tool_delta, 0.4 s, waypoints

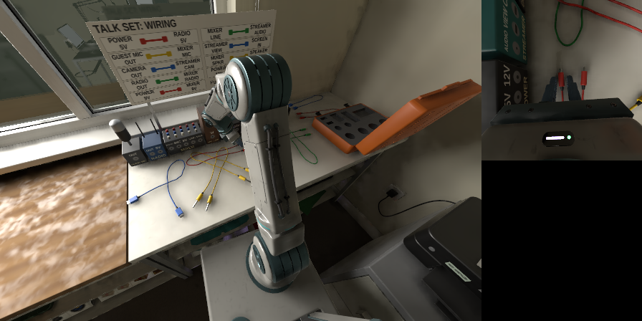R -1 530 578, 45 87 22, 44 0 -90, 20. Base. Camera 548, 0 75 66, 100 0 0

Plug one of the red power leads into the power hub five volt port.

R499500501500500500480 B500500500
